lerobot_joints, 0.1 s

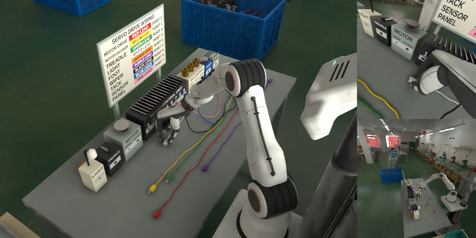R joints 38 36 102 -107 -50 105, 604 -225 26, -5 26 -96, 99 17 -1, 1, tips 21 49 176, 23 80 178, 9 62 94, -14 58 84, -30 58 76. Torso joints 515. Base. Camera -9 609 1095, 40 -62 -67, -84 -54 -1
{"j1.pos": 37.9, "j2.pos": 35.6, "j3.pos": 101.9, "j4.pos": -107.3, "j5.pos": -49.8, "j6.pos": 104.9, "grip.pos": 0, "thumb_x.pos": 20.8, "thumb_y.pos": 49.3, "thumb_z.pos": 176.3, "index_x.pos": 22.8, "index_y.pos": 80.3, "index_z.pos": 178.3, "middle_x.pos": 8.8, "middle_y.pos": 62.1, "middle_z.pos": 94.4, "ring_x.pos": -13.8, "ring_y.pos": 58.1, "ring_z.pos": 84.0, "little_x.pos": -30.4, "little_y.pos": 58.2, "little_z.pos": 75.6, "t1.pos": 515.4, "forward.pos": 0.0, "left.pos": 0.0, "turn_left.pos": 0.0}

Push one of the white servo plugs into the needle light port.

{"j1.pos": 34.8, "j2.pos": 28.6, "j3.pos": 109.3, "j4.pos": -105.5, "j5.pos": -43.5, "j6.pos": 106.2, "grip.pos": 0, "thumb_x.pos": 23.8, "thumb_y.pos": 65.3, "thumb_z.pos": 171.3, "index_x.pos": 25.8, "index_y.pos": 64.3, "index_z.pos": 172.3, "middle_x.pos": 8.8, "middle_y.pos": 62.1, "middle_z.pos": 90.4, "ring_x.pos": -13.8, "ring_y.pos": 59.1, "ring_z.pos": 80.0, "little_x.pos": -30.4, "little_y.pos": 59.2, "little_z.pos": 72.6, "t1.pos": 515.6, "forward.pos": 0.0, "left.pos": 0.0, "turn_left.pos": 0.0}
